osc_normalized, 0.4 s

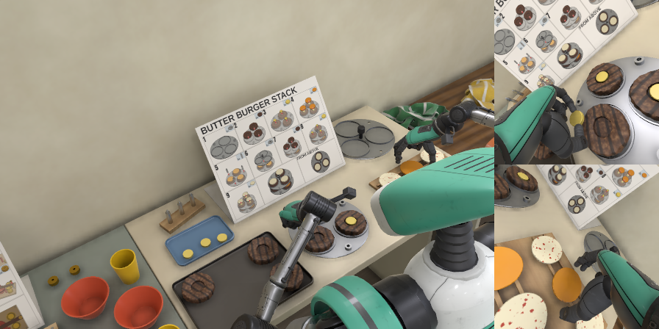R 529 -373 46, 0 -1 -100, 82 57 -1, 80, tips 15 -1 124, 24 94 126, 6 94 125, -10 40 66, -22 39 60. L 481 57 39, 1 0 -100, -100 0 -1, 13, tips 17 -27 106, 18 -66 108, 7 -45 63, -10 -42 56, -22 -41 51. Base. Camera -290 501 1038, 71 -29 -64, -46 -88 -11

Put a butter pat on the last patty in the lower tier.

[0.000, 0.000, 0.000, 0.000, 0.000, 0.000, -0.67, 0.000, 0.000, 0.000, 0.000, 0.000, 0.000, 0.000, 0.000, 0.000, 0.000, 0.000, 0.000, 0.000, 0.000, 0.000, -0.124, -0.141, -0.095, -0.004, -0.002, -0.103, 1.00, 0.000, 0.000, 0.000, 0.000, 0.000, 0.000, 0.000, 0.000, 0.000, 0.000, 0.000, 0.000, 0.000, 0.000, 0.000, 0.000, 0.000, 0.000]
